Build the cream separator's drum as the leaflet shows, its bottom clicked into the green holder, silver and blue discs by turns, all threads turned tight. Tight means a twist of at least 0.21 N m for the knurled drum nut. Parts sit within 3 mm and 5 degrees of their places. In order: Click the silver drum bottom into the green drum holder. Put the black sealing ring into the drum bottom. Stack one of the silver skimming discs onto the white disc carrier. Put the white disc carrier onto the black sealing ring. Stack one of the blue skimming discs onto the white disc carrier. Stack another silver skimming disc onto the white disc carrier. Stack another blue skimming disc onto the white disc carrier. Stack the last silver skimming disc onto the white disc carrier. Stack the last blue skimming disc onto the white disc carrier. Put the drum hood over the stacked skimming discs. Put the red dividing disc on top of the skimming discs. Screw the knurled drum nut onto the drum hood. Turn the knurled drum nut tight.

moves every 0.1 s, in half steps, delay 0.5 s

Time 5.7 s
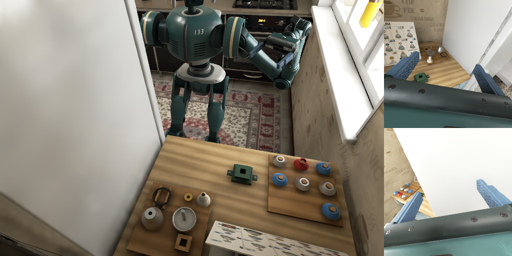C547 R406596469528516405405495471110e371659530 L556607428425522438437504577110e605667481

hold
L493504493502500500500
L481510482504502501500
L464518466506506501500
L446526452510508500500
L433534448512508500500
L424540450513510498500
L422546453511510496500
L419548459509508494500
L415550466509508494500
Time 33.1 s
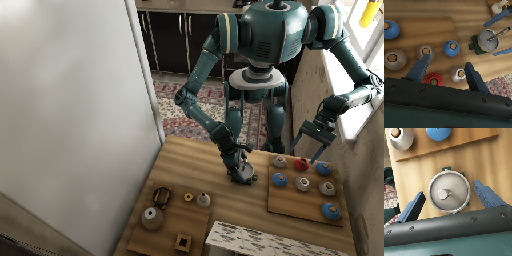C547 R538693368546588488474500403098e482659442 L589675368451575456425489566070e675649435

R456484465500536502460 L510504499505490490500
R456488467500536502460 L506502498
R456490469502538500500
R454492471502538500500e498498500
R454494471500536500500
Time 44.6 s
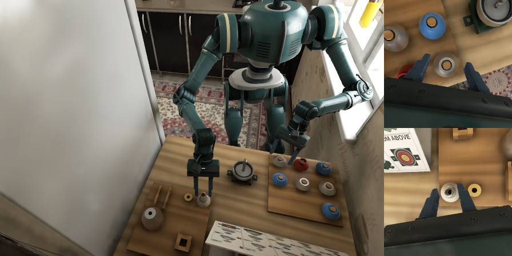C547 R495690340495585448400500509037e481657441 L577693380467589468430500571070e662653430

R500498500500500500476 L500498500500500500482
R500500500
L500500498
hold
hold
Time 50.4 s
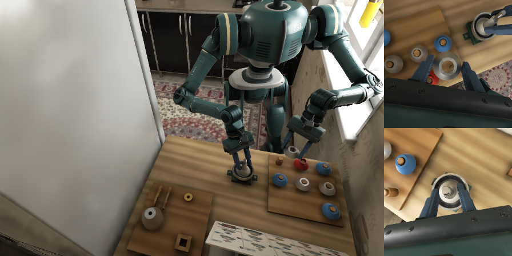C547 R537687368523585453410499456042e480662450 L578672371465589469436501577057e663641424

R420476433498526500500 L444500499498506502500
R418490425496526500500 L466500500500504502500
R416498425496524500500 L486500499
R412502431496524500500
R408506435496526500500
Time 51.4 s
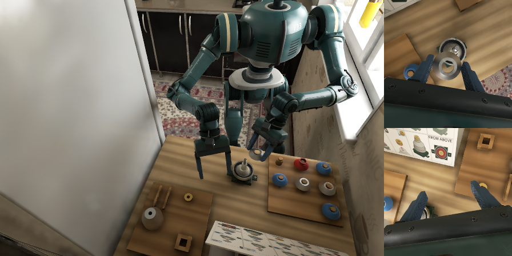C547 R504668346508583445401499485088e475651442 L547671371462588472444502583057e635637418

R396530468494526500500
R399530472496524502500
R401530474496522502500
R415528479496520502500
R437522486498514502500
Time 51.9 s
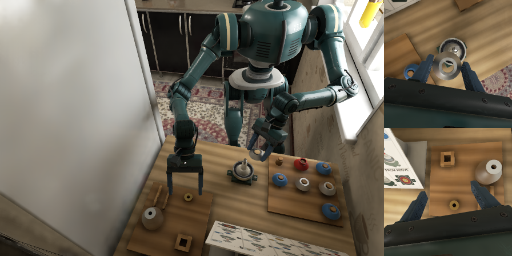C547 R478673333494581442400499509088e476648438 L547671371462588472444502583057e635637418

R463514490498508502500
R482506495
hold
hold
hold
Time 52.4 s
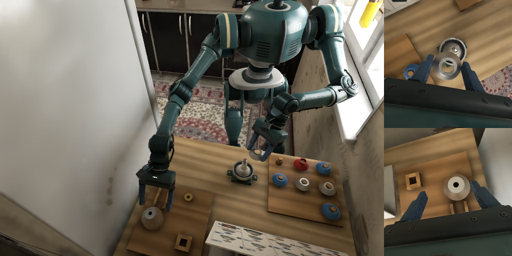C547 R454680327484580442404500528088e478643433 L547671371462588472444502583057e635637418

L482500495
L465502490
L451514487
L447528485500500502500
L465548490
L488564497500500500500
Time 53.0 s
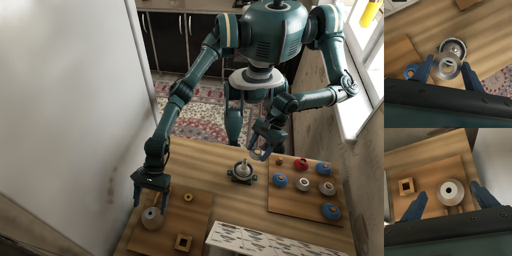C547 R449681326481579442405500531088e479642431 L547671371462588472444502583057e635637418

L502558500
L502544500
L500534500
L500530500
L500520500
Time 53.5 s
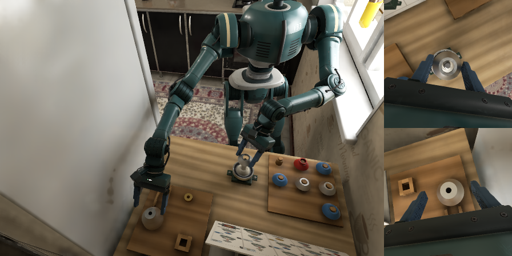C547 R449681326481579442405500531088e479642431 L536678368462588473444501583057e623636420

L500510500500500500513
hold
L500500500
hold
hold
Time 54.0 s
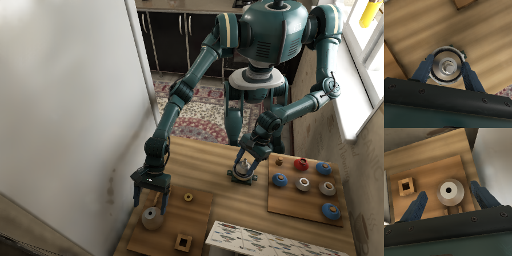C547 R449681326481579442405500531088e479642431 L536690368462588472444501583057e622641422

hold
L502486502
L506470504
L523454511
L545450515e555502491
L566466502500494502500
L581490483500488504500
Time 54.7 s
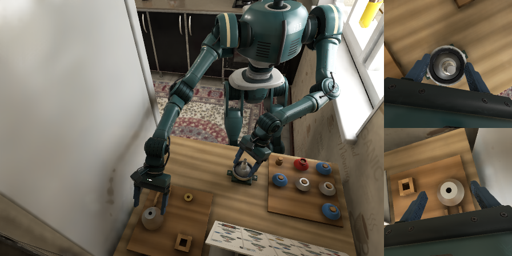C547 R449681326481579442405500531088e479642431 L536691368462588472444501583070e622642422

L588508469498486506500
L586518463498484506500
L580520465498486504500
L572516468498488504500
L554512475498492502500
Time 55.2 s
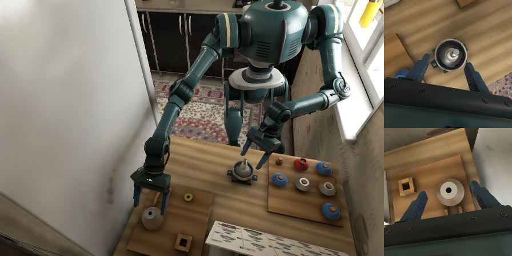C547 R449681326481579442405500531088e479642431 L543681370462588472443502582070e632641420

L535508484498494502500
L516506493
L506502498
L500500500
hold
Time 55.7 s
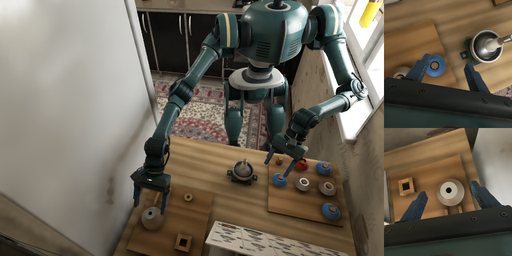C547 R449681326481579442405500531088e479642431 L567684361462585464432500573070e650645422

L500502500
L498512498
L496526496
L494538496
L496544496
L498538496
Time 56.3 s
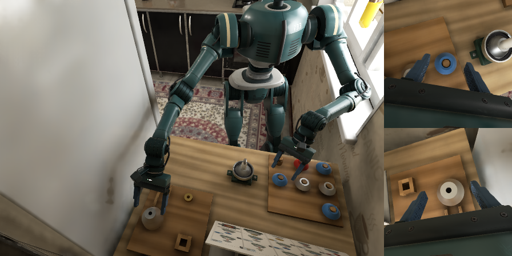C547 R449681326481579442405500531088e479642431 L572685359462585463430500572070e653646423

L500528498
L500516500
L500508500
hold
hold
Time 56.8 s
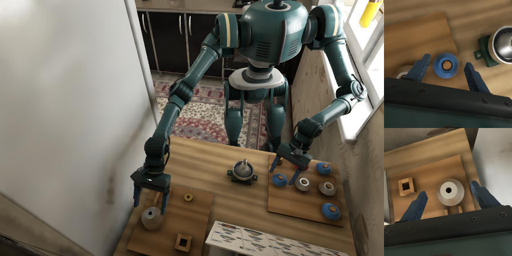C547 R449681326481579442405500531088e479642431 L571694358462585463430500572070e651648424

L500500500500500500483
hold
hold
hold
hold
hold
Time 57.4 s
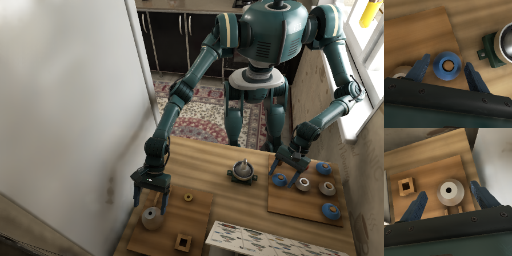C547 R449681326481579442405500531088e479642431 L571697358462585463430500571070e650650425

L500500500500500500494
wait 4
L498482502
L494464502
L480444505500502500500
L457434512500506500500
L435434518500510500500
L423444524500512500500
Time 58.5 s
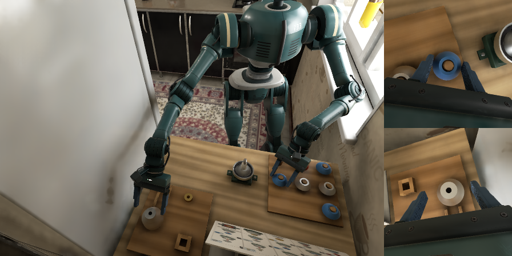C547 R449681326481579442405500531088e479642431 L571697358462585463430500571057e650650425

L418446525500512500500
L416446525498512500500
L418454525498512500500
L424466524500512500500
L445490515500508500500
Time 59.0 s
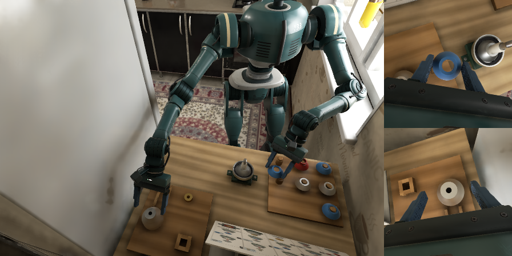C547 R449681326481579442405500531088e479642431 L563683360460585464433500574057e646644421

L467510508
L486512505
L496504502
hold
hold
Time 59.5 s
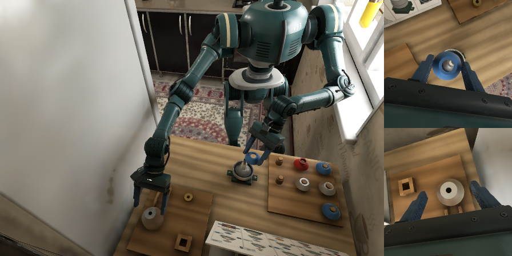C547 R449681326481579442405500531088e479642431 L541670367457585468442501582057e630636418

L500516500
L500536500
L500554500500502498500
L500560500
L500552500
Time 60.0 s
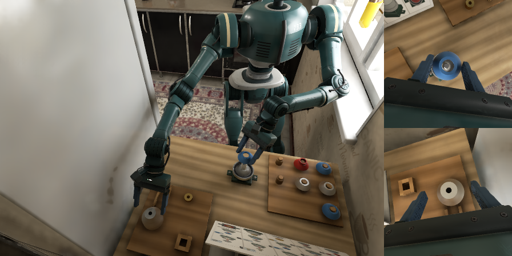C547 R449681326481579442405500531088e479642431 L536672368456584469443501582057e627636419

L502540500
L502534500
L502530500
L500518500
L500508500500500500513
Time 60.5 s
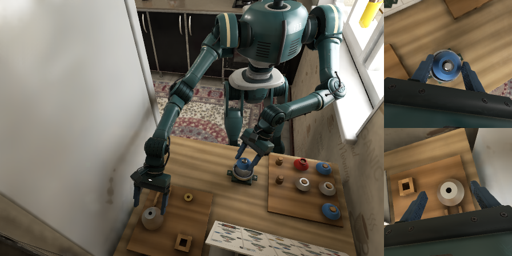C547 R449681326481579442405500531088e479642431 L536683368457585469444501583057e626640421

hold
L500502500
hold
hold
hold
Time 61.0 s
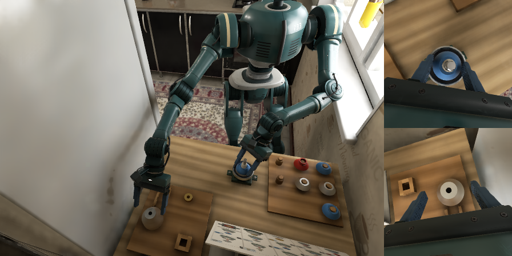C547 R449681326481579442405500531088e479642431 L536691368457585469444502583057e625644422

L502484502
L508466504e514498497
L527450512500498500500
L549448515500494500500
L570464500500484500500
L581486485500472500500
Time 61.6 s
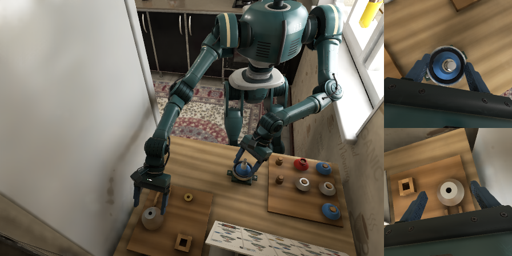C547 R449681326481579442405500531088e479642431 L537691368457585469444501583070e625644422

L586504473502466500500
L586510467502464500500
L588514467502464500500
L588514467500466500500
L588514467500466500500
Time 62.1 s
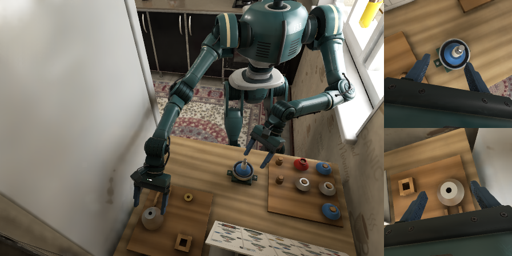C547 R449681326481579442405500531088e479642431 L546680370459585466439502579070e636643421

L588512467500466500500
L584512469502466500500
L576512472502470500500
L557508479500478500500
L537506486500484500500
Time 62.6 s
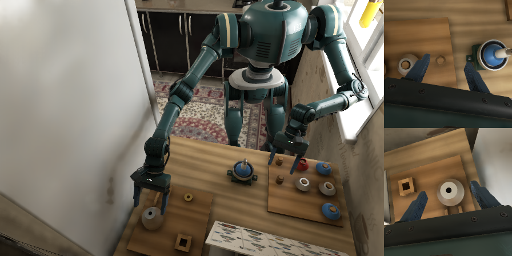C547 R449681326481579442405500531088e479642431 L572683361473585455415501553070e650646423

L518502495
hold
L500500500
hold
L498502500
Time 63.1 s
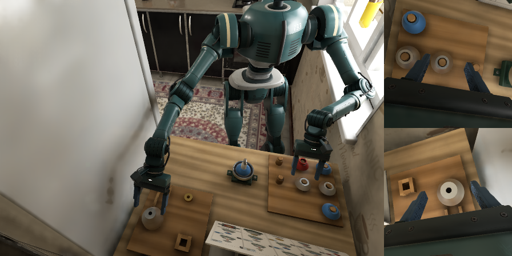C547 R449681326481579442405500531088e479642431 L591685354485585450404500529070e659647426

L498512496
L498524494
L498538494
L498544494
L498538496
L500528498
L500516500
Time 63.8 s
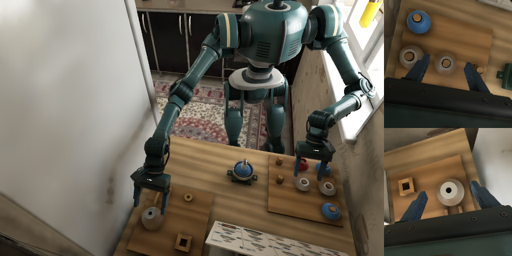C547 R449681326481579442405500531088e479642431 L593687353486585450404500527070e660647426

L500506502
hold
L500500500
L500500498500500500483
hold
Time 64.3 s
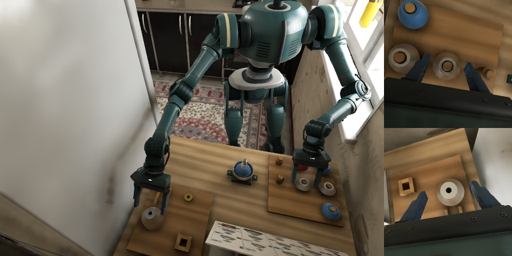C547 R449681326481579442405500531088e479642431 L592696351486585450404500527070e658650427

L500500500
hold
hold
L500500500500500500493
L500500500500500500504
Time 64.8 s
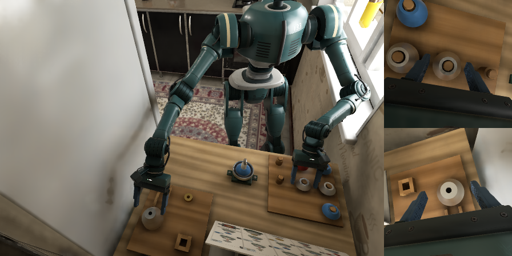C547 R449681326481579442405500531088e479642431 L592697352486585450404500527067e658651427

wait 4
L498484500
L494466502
L478450507500508500500
L457444512500516500500
L433448518500524500500
L415458523500530500500
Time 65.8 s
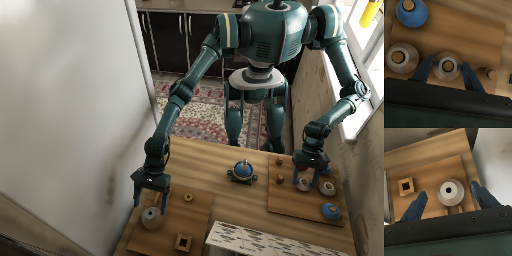C547 R449681326481579442405500531088e479642431 L592697352486585450404500527057e658651427

L406462527500534500500
L406464527500534500500
L408464527500534500500
L408464527500534500500
L406462527498534500500
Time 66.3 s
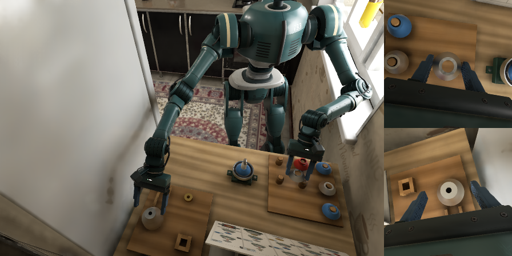C547 R449681326481579442405500531088e479642431 L581684355479585452408500540057e655646424

L406464527498534500500
L416474525500532500500
L427486522500528500500
L449504515500516500500
L471516508500506500500
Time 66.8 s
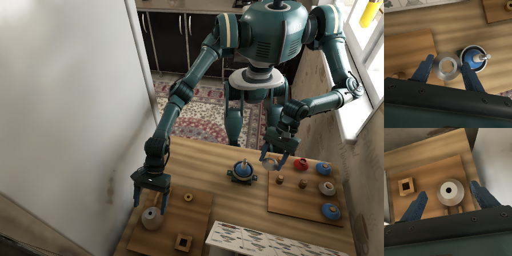C547 R449681326481579442405500531088e479642431 L556674362465585461426500567057e641640419

L490514503500502502500
hold
hold
hold
L500516500
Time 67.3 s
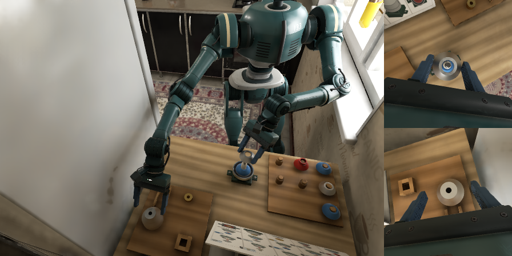C547 R449681326481579442405500531088e479642431 L537670368458585469443501582057e627635418

L500536500
L500554500498500500500
L500560500e495532516
L500554500
L500540500
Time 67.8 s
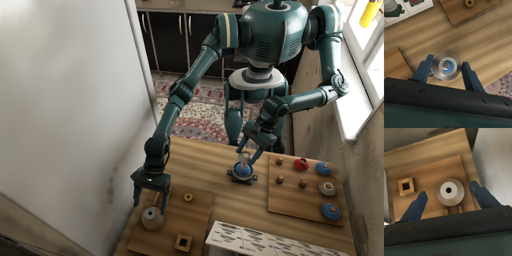C547 R449681326481579442405500531088e479642431 L536672368457585470444501583057e626636419

L502532500
L500530500
L500520500
L500508500500500500513
hold
